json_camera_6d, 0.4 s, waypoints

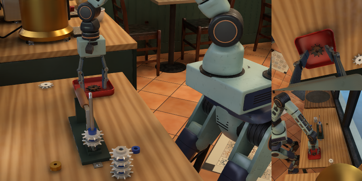R -160 -24 1399, 0 91 42, -95 13 -27, 70. Base. Camera 592, 0 -91 -42
{"arm": {"position": [-0.160, -0.024, 1.399], "rotation": [0.303, 0.400, -0.865, -0.953, 0.131, -0.274], "gripper": 0.070}, "base": [0.000, 0.000, 0.000]}

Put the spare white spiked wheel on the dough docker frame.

{"arm": {"position": [-0.178, -0.069, 1.382], "rotation": [0.312, 0.398, -0.863, -0.950, 0.136, -0.281], "gripper": 0.070}, "base": [0.000, 0.000, 0.000]}
